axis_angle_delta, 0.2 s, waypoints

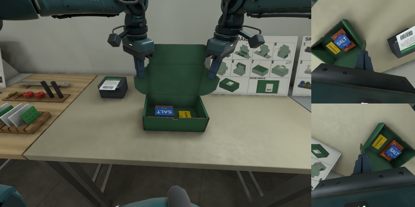R 553 -127 187, 6 2 -100, -79 61 -4, 2. L 524 132 187, 6 0 -100, 64 77 4, 2. Base. Head 9 38. Camera 114 13 382, 78 12 -62, 15 -99 0

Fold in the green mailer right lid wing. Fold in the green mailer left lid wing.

right position: -0.7 0.5 -0.2; rotation: 0.03 0.03 -1.00 13.4; gripper: 0.0
left position: -0.5 -0.7 -0.1; rotation: -0.04 0.00 1.00 13.0; gripper: 0.0
base: 0.0 0.0 0.0
